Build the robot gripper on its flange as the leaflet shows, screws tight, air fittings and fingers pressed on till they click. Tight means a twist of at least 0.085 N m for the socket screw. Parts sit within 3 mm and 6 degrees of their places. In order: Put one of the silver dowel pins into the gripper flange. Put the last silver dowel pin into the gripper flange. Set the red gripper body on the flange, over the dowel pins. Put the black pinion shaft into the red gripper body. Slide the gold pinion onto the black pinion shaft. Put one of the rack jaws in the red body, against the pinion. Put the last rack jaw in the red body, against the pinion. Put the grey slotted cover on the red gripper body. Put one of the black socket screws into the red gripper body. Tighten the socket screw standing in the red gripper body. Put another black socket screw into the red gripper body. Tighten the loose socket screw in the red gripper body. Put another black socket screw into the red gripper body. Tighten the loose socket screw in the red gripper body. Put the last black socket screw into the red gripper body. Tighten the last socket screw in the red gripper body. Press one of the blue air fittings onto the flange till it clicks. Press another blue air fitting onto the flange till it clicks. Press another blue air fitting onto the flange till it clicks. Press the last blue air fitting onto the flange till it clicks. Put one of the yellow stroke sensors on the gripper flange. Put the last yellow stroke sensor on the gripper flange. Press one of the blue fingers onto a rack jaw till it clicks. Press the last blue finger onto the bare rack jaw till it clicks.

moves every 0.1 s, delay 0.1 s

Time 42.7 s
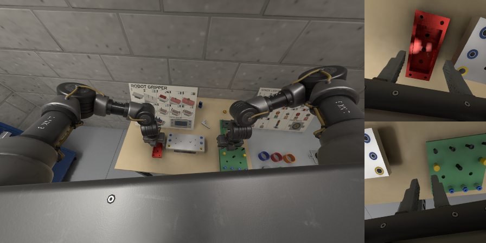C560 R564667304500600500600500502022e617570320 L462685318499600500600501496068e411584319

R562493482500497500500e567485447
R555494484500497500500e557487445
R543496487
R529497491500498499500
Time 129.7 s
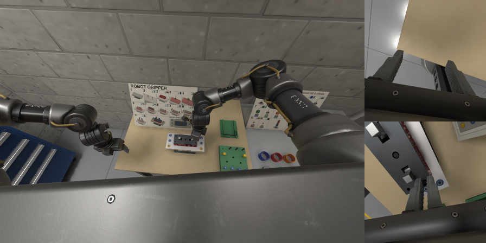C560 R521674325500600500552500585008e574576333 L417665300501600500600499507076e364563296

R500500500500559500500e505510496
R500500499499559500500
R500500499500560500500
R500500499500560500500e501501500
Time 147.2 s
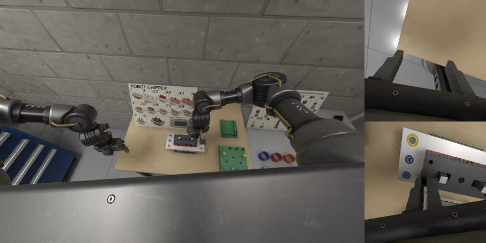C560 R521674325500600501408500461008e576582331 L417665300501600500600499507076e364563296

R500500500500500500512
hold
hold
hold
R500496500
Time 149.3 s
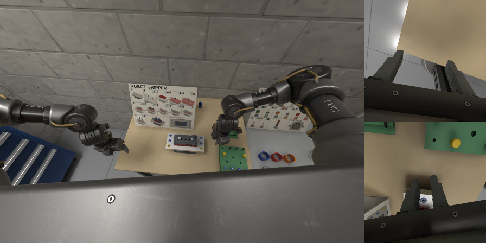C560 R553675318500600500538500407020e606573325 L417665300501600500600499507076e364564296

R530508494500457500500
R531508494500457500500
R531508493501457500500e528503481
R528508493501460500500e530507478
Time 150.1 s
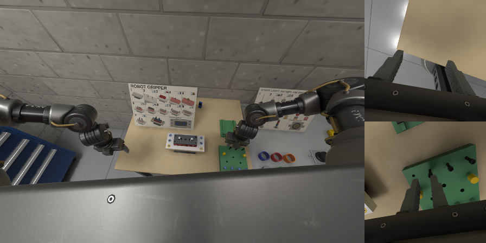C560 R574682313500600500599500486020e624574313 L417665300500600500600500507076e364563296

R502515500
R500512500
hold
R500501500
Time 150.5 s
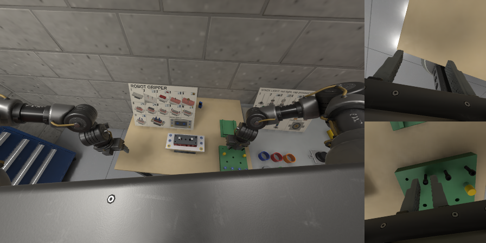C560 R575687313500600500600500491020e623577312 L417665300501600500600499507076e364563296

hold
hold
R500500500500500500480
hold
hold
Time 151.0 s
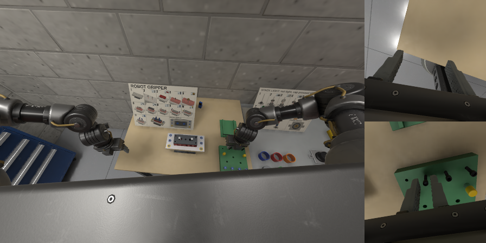C560 R575687313500600500600500491017e623577312 L417665300501600500600499507076e364563296

hold
hold
hold
R500495499
R500488499
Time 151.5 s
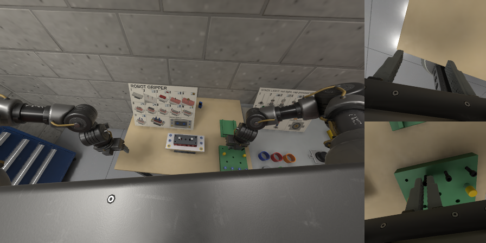C560 R575687313500600500600500491008e624577312 L417665300501600500600499507076e364563296

R500479500
R500471500
R497471500500495499500
R491479500500486499500
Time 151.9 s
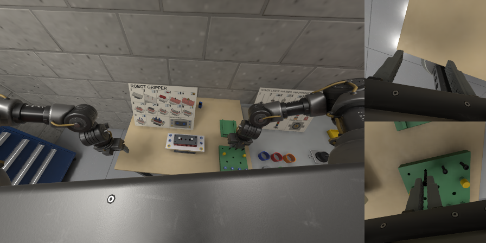C560 R575677313500600501600500493008e625571313 L417665300500600500600500507076e364563296

R484487501500476499500
R479490502500467500500e480493517
R476492502500462500500e476493519
R475492501500459500500
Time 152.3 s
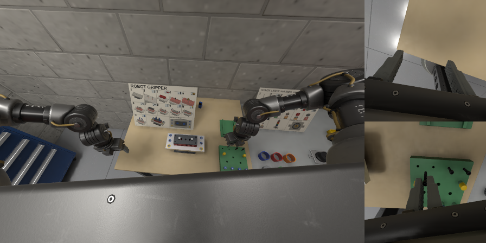C560 R567672314500600501594500533008e618568319 L417665300500600500600500507076e364564296

R475492500500459500500
R475492501500460500500
R475492502500460500500
R475492502500459500500e470492516
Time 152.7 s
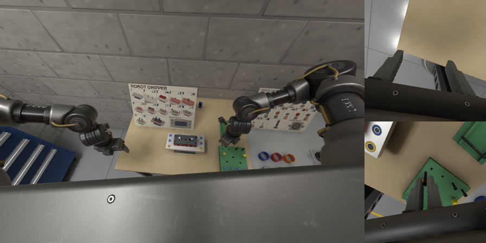C560 R559670314500600501568500574008e611567324 L417665300500600500600500507076e364564296

R475492501500459500500
R475491501500460500500
R474491501500459499500
R474492501500459499500
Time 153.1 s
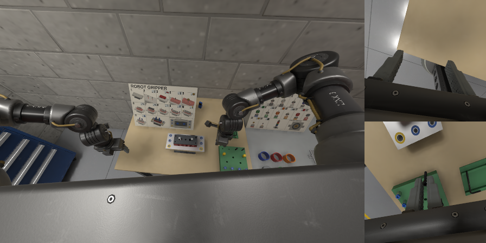C560 R547666314500600501511499599008e597564331 L417665300500600500600500507076e365564296

R475492501500459500500
R475492501500460500500
R475491501500459500500e471488509
R475492501500459500500
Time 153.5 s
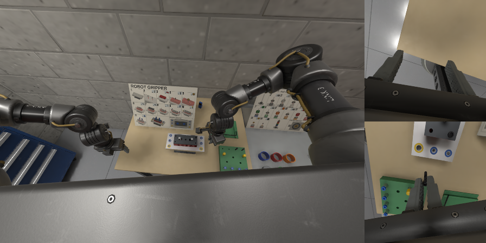C560 R537663315500600501457499590008e585561335 L417665300500600500600500507076e364564296

R474491502500459500500
R474492501500459500500
R476492501500461500500
R477493501500462500500
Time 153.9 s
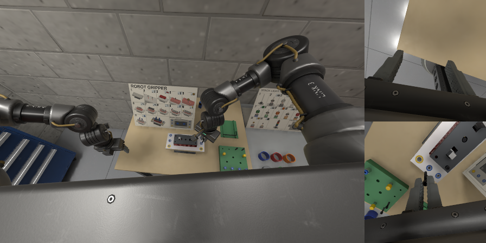C560 R529660315500600501419499559008e577558336 L417665300501600500600499507076e365564296

R480494501500467500500
R484497501500473500500
R489501500500483500500
R495506500500491500500
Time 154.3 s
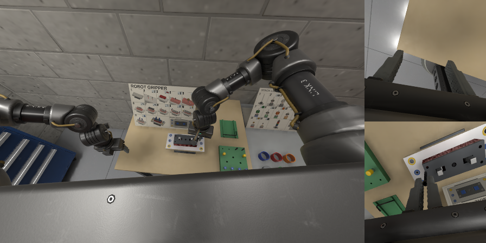C560 R521659316500600500402500519008e567556337 L417665300501600500600499507076e365564296

R499507500
hold
hold
R500500500
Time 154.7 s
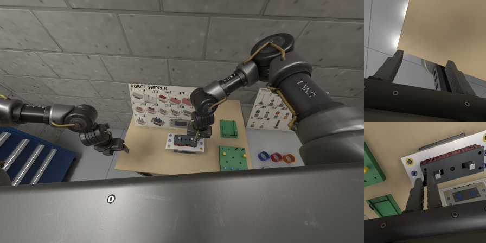C560 R520660316500600500401500516008e567557337 L417665300501600500600499507076e364564296

hold
R500501500
R500505499
R500509498
R500511498
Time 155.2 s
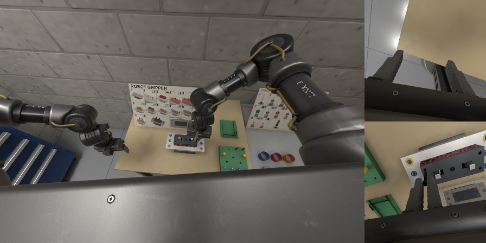C560 R520662316500600500401500516008e567559337 L417665300501600500600499507076e364564296

R500510499
R500509500e496505499
R500508500
hold
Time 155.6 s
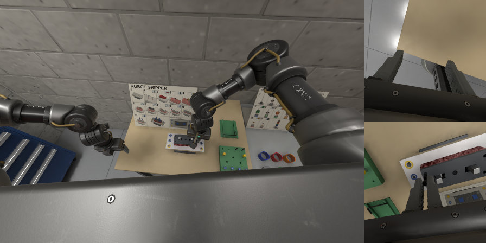C560 R520666315500600500401500516008e566561337 L417665300501600500600499507076e364564296

hold
hold
R500505500
R500511500
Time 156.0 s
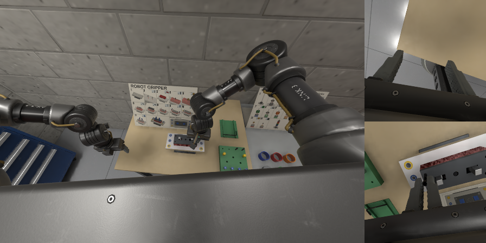C560 R520667315500600500401500516008e566562337 L417665300501600500600499507076e364563296

R500516499
R500517499
R500514500
R500509500500503500500
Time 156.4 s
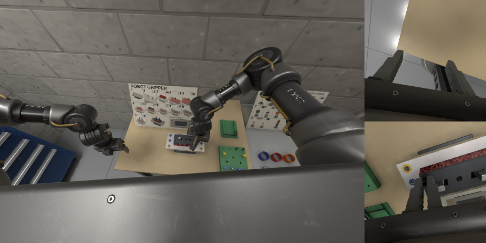C560 R520673315500600500401500516008e565567336 L417665300501600500600499507076e364563296

R500505500500522500500
R499502500500543500500
R499502500500556500500
R499502500500559500500
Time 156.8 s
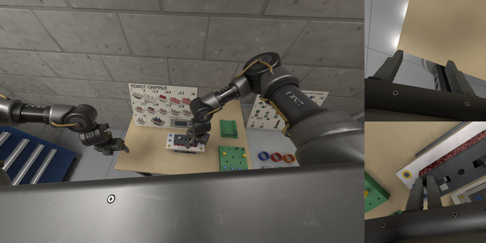C560 R520674316500600500419500559008e567570335 L417665300501600500600499507076e364564296

R499502500500559501500
R499502501500560501500
R500502501500560501500e506512496
R500502501500560500500
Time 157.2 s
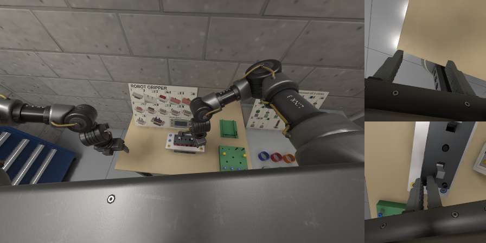C559 R520674316500600500486500599008e570575334 L417665300501600500600499507076e364564296

R500502501500560500500
R500502501500559500500
R500502501500559501500
R500502500500560501500e506510496
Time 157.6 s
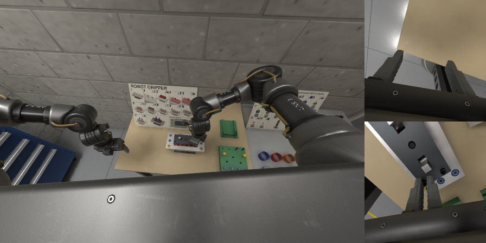C560 R520674316500600500562500579008e572579333 L417665300501600500600499507076e364564296

R500502500500560501500e502502499
R500502500500560500500e499498501
R501502500500560500500
R501502500500560500500e500502499
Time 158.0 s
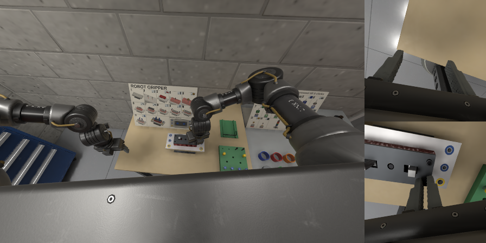C560 R520674316500600500600500510008e573580333 L417665300501600500600499507076e364564296

R501502500500559500500e500500500
R501502500500560500500
R501502500500560500500e502506498
R500502499500560501500e501498501
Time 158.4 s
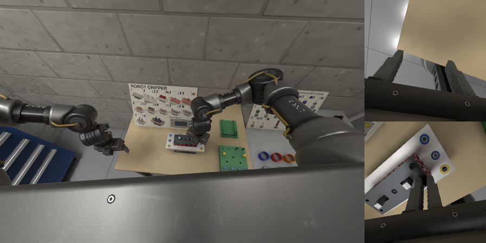C559 R521674316500600500576500435008e574581332 L417665300501600500600499507076e364564296

R500502499500559501500
R500502499500560500500e500503499
R500502499500560500500e499500500
R500502499500559500500
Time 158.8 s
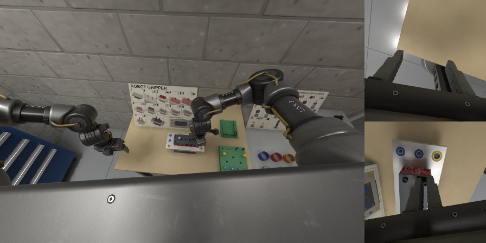C560 R521674316500600501516501401008e574580332 L417665300501600500600499507076e364564296

R500502499500559501500e500502499
R500501499500560501500e499498501
R499501499500560501500
R499501499499556500500e501506498
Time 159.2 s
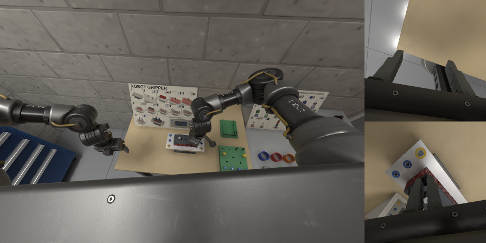C560 R521674315500600501433501426008e573580332 L417665300501600500600499507076e364564296

R500501499499538500500
R500501500
hold
hold
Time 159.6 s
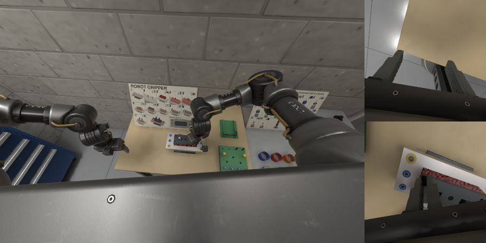C560 R521674315500600500412500452008e574581332 L417665300501600500600499507076e364564296

R500501500500500500510
R500501500500500500506
hold
hold
hold
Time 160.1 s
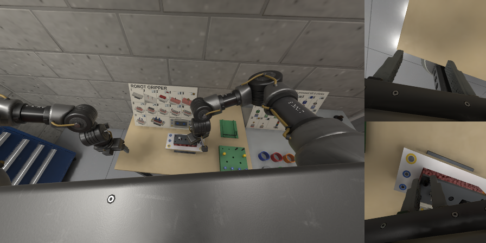C560 R521674315500600500412500452018e573581332 L417665300501600500600499507076e364564296

hold
R500500500500488501500
R500500500500467500500e498493503
R500500500500450500500
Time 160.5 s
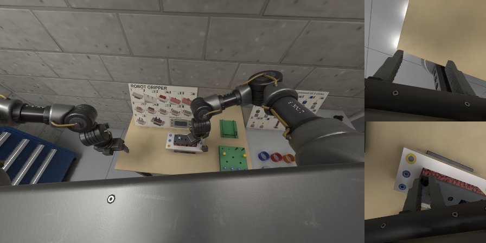C560 R520674315500600500418500443014e574581332 L417665300501600500600499507076e364564296

R500500500500442500500
R499500500500440500500e494488504
R500501500500440500500
R500500501500441500500
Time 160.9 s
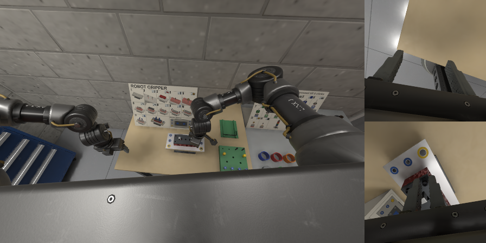C560 R520674315500600500482500402014e571576333 L417665300501600500600499507076e364564296

R500500501500442500500e494488504
R500500501500441500500
R500500500501441500500
R500500500501440500500
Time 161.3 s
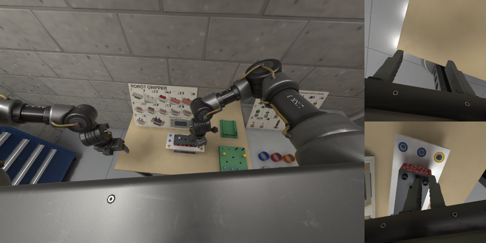C560 R520674316500600500558500418014e568572335 L417665300501600500600499507076e364564296

R500499500500441500500e491487503
R501500500500441499500
R500500500500441500500
R500500499500440500500e500500500
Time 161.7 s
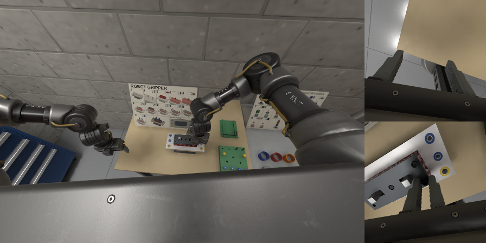C560 R520674316500600500597500475014e566569336 L417665300500600500600499507076e364564296

R500499500500440500500
R500500500500441500500e502501500
R500500500500441500500e500500500
R500500500500441500500
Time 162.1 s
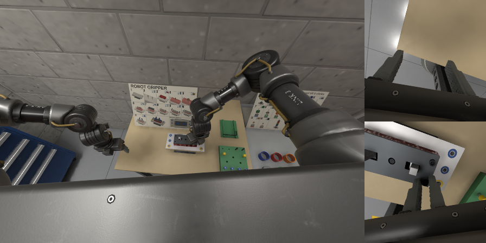C560 R520674316500600500579500561014e565568336 L417665300501600500600499507076e364564296

R500500500500441500500e501503499
R500500500500440500500
R500500499500441500500e500500500
R501500500500441500500e500500500
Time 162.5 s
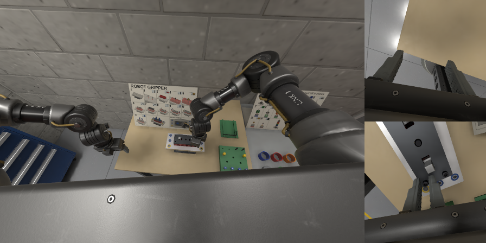C560 R520674316500600500511500599014e565568336 L417665300501600500600499507076e365564296

R500500500500441500500
R500500500500441500500e501503499
R500500500500440500500
R500500500500453500500
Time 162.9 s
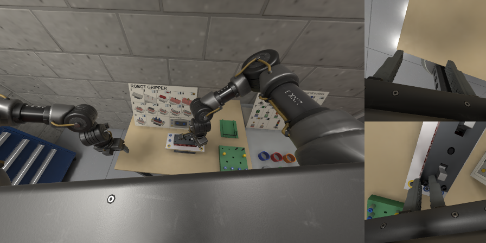C560 R520674316500600500436500577014e565568336 L417665300501600500600499507076e364564296

R501500500500473500500
R500499500
hold
hold
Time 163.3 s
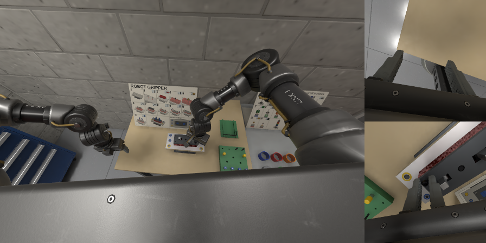C560 R520674316500600500414500552014e565567336 L417665300501600500600499507076e364564296

hold
hold
hold
R501501499
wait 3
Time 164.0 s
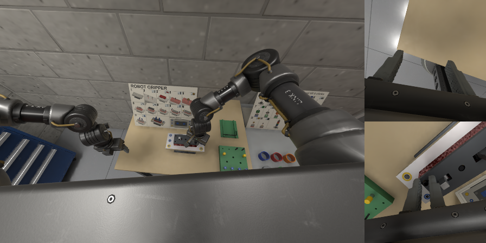C560 R521674316500600500415500552014e565567336 L417665300501600500600499507076e364564296

R500500500500500500486
hold
hold
hold
R500500499500504500500
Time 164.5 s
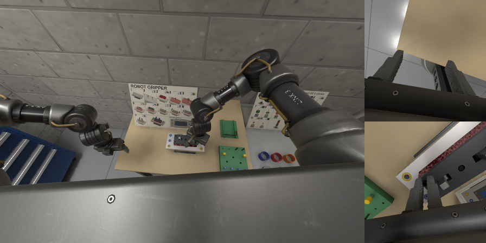C560 R520674316500600500415500552008e565567336 L417665300501600500600499507076e365564296

R500500499500523500500
R500500499500544500500
R500500499500557500500
R501500499500560500500
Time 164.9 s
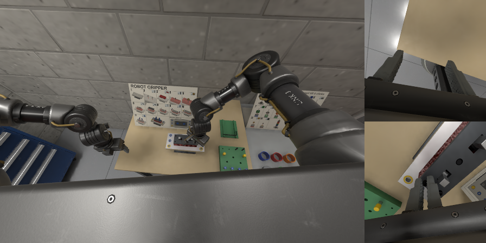C560 R520674315500600500440500580008e567570335 L417665300501600500600499507076e364564296

R501500499500560500500
R501500499500560500500
R501499499500560500500
R501499499500560500500
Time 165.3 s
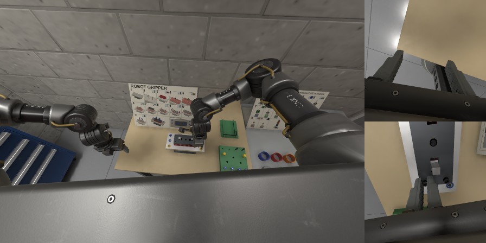C560 R520675315500600500517500599008e570575334 L417665300501600500600499507076e365563296

R500499499500561500500
R500499499500561500500e506509497
R500499499500560501500
R500499499500560500500
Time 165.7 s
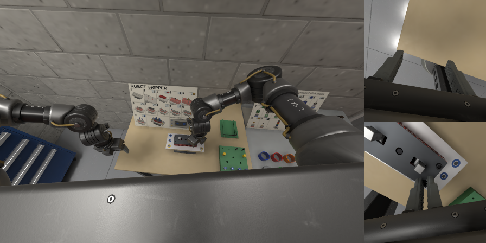C560 R520675315500600500584500555008e572579332 L417665300501600500600499507076e364564296

R500499499500560500500e502501500
R500499499500560500500e499498501
R500499499500560500500
R500499499500560500500e502503499
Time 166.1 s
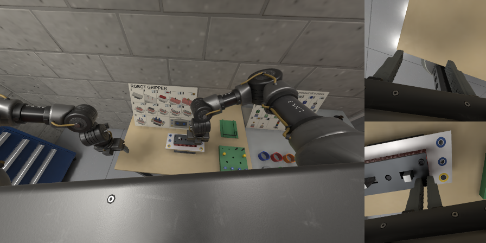C560 R520675316500600500597500477008e573581332 L417665300501600500600499507076e364564296

R500499499500561500500e499498501
R500499499500561500500e500498501
R500499499500560501500e502500500
R500499499500560501500e500497501
